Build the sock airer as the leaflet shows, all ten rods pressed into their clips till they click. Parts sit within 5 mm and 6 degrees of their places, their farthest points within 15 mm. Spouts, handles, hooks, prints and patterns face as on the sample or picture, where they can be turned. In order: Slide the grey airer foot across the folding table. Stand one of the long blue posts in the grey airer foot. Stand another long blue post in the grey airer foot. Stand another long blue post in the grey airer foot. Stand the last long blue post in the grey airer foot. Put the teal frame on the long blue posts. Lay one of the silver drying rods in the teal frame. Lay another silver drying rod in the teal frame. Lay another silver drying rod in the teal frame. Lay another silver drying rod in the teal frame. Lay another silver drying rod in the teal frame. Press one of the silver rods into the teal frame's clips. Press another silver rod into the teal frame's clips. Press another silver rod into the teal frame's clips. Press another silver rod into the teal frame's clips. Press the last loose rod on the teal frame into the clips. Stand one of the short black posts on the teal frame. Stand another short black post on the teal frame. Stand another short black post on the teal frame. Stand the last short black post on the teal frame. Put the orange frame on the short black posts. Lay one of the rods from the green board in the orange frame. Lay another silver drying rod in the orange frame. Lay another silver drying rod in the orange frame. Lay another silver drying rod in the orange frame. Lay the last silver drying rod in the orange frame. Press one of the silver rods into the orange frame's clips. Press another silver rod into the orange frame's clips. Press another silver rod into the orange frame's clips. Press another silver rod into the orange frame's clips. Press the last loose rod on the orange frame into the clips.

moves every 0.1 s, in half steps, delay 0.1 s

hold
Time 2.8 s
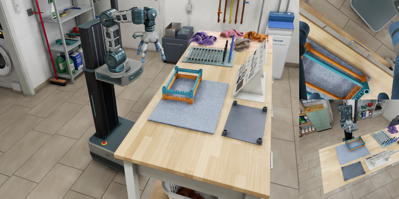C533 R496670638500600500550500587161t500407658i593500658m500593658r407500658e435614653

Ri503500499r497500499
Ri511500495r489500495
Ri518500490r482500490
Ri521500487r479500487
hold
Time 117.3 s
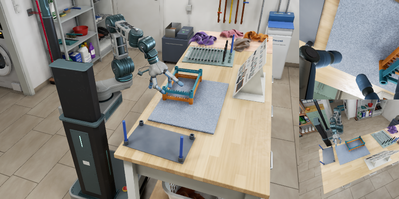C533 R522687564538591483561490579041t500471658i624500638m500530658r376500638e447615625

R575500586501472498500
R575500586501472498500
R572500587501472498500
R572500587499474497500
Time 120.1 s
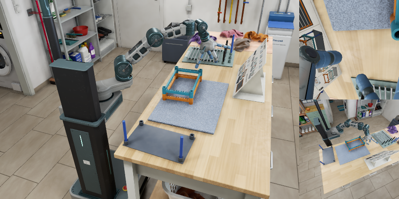C533 R601687653541590512473499596041t500471658i624500638m500530658r376500638e504639631

B530500497
B537500496
B543500496
B548500496
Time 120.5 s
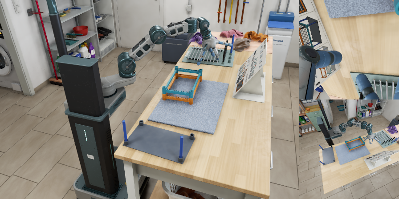C533 R606687666541590512474499597041t500471658i624500638m500530658r376500638e510639645

B554500495
B559500494
B563499494
B566499494
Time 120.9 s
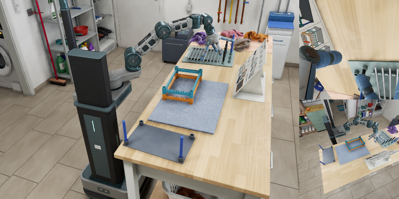C533 R616687687541590511476499597041t500471658i624500638m500530658r376500638e519639667

B568500495
B570500496
B571499494
B571499493
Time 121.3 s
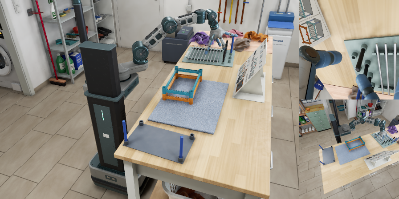C533 R628687712541590510478499597041t500471658i624500638m500530658r376500638e531639694

B570499495
B569500496
B567500495
B563500494
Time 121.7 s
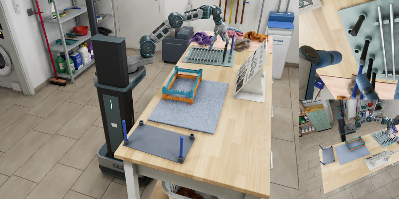C533 R641687738542590509479499598041t500471658i624500638m500530658r376500638e543639721

B558499494
B554500495
B549500497
B543500497
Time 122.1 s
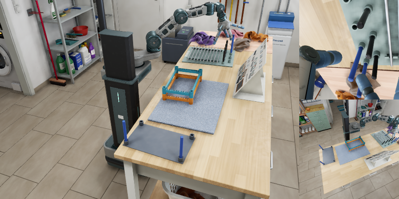C533 R651687757542590509481499598041t500471658i624500638m500530658r376500638e553639741

B536500496
B529500497
B522500498
B514500499
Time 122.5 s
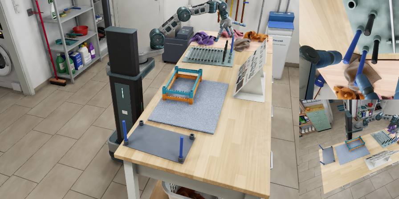C533 R657687767542591508481499598041t500471658i624500638m500530658r376500638e559639753

B507500499
hold
hold
hold
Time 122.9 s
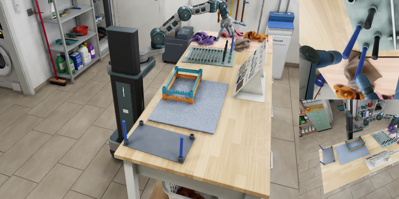C533 R658687768542590508482499598041t500471658i624500638m500530658r376500638e560639754

hold
R492502486500502500500
R484504475
R487502479500502500500
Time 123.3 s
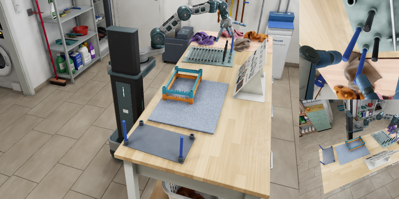C533 R656688766542590508483499598041t500471658i624500638m500530658r376500638e557637754

hold
hold
hold
hold
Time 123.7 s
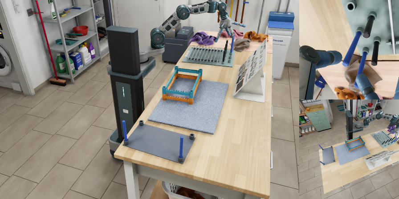C533 R655688765542591508483499599041t500471658i624500638m500530658r376500638e557636753

hold
R506514501t500506500m500494500
R512530502
R517540503t500506500m500494500
R517540503t500506500m500494500
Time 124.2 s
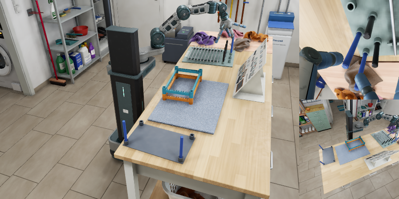C533 R657692765542591508483499599031t500476658i624500638m500526658r376500638e559638754

R514540503t500506500m500494500
R512540502t500506500m500494500
R510536503t500506500m500494500
R506528501t500506500m500494500
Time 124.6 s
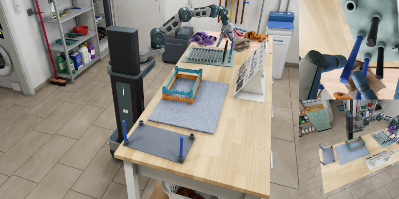C533 R660700766541591508483499599017t500483658i624500638m500519658r376500638e561642754

R502514501t500506500m500494500
R500504500t500502499m500497499
Rt500514491i498500502m500477486r502500501
Rt500527480i495500504m500459467r504500504
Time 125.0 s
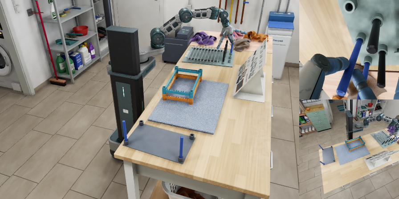C533 R660703766542591508483499599010t500487658i624500638m500516659r376500638e562642754

Rt500534472i493500506m500451452r507500506
Ri493500506r507500505
Rt500533474i493500505r507500505
Rt500532475i493500505r507500505
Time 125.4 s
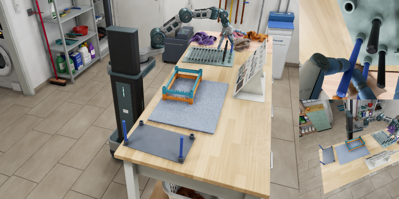C533 R661703766542591508483499599006t500489656i617500644m500514657r384500645e562642754

Ri493500505r507500505
R501498498i493500505r507500505
Ri493500505r507500505
Rr507500504
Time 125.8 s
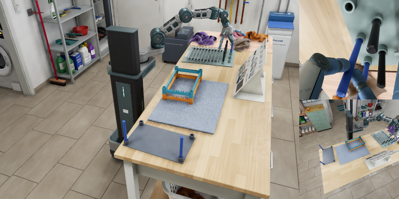C533 R661703766542591508483499599006t500489656i608500650m500514657r392500650e562642754

hold
Ri502500499
Ri503500498m500451452r504500502
R498490499i504500498r505500502
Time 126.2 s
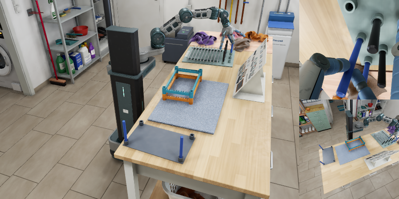C533 R661703766542591508483499599006t500489656i607500652m500514657r398500654e562642754

R498472499
R499456495
R496452486500502500500
R489458466500508500500
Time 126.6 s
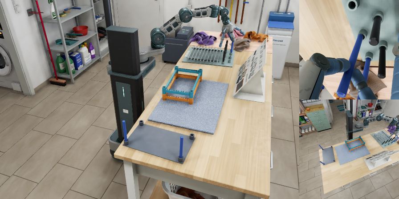C533 R660696764542591508484499599006t500489656i609500651m500514657r403500656e561641753

R478468441500512500500
R470480416500514500500
R465488400502516501500
R463494391502518501500
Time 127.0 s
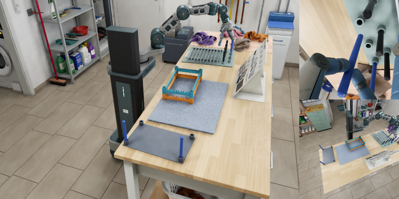C533 R654691748543590504494499600006t500489656i609500650m500514657r403500656e554633747

R462494389500518500500
R461494390500518500500
R463494391499518502500
R463496391499518502500
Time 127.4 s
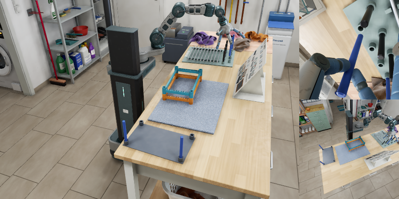C533 R646690725543590499507498600006t500489656i609500650m500514657r403500656e547627740

R463496391499520502500
R461494390500520500500t500531476m500451451
R461494390500518500500
R462494389499518502500
